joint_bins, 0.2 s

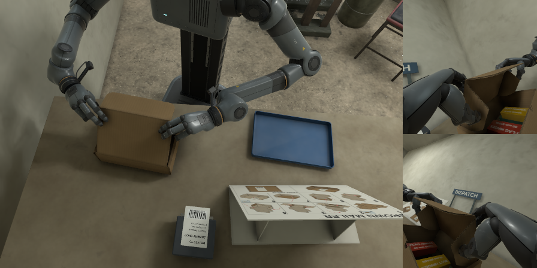R joints 5 48 -7 118 113 -36 -42, 545 -124 153, 28 75 -60, 50 42 76, 52, tips 17 12 124, 27 81 125, 6 81 124, -13 40 66. L joints -4 54 -27 129 16 -4 42, 512 96 149, 47 -65 -60, -59 27 -76, 53, tips 16 -12 124, 27 -82 125, 6 -81 125, -13 -40 66. Torso joints 582. Base. Camera 839 282 921, -42 -11 -90, -34 94 5

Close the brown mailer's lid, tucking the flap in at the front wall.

127 127 129 128 127 127 128 138 128 128 128 128 128 128 128 128 128 128 128 128 128 127 128 128 128 128 127 137 128 128 128 128 129 128 128 128 128 128 128 128 129 128 128 128
